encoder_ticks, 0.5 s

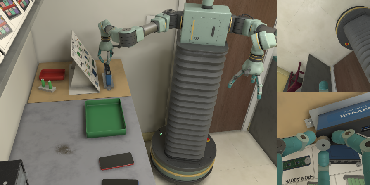R joints 86 30 99 115 64 102 30, 132 -607 116, 0 0 -100, 89 -46 0, 28, tips 0 -22 147, 19 11 147, -19 11 146. L joints 98 36 -86 91 -126 122 -76, 534 198 258, 0 0 -100, 0 -100 0, 142, tips 0 82 147, 71 -41 147, -71 -41 147. Torso joints 483. Base. Camera 1709 -179 929, -83 -11 -54, -15 99 3
3032,2393,3179,3357,2782,3206,2392,28,0,-22,147,19,11,147,-19,11,146,3158,2461,1074,3087,615,3439,1178,142,0,82,147,71,-41,147,-71,-41,147,483,0,0,2048

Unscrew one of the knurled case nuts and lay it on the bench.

2913,2380,3143,3354,2742,3390,3119,28,0,-22,147,19,11,147,-19,10,146,3158,2461,1074,3087,615,3439,1178,142,0,82,147,71,-41,147,-71,-41,147,483,0,0,2048
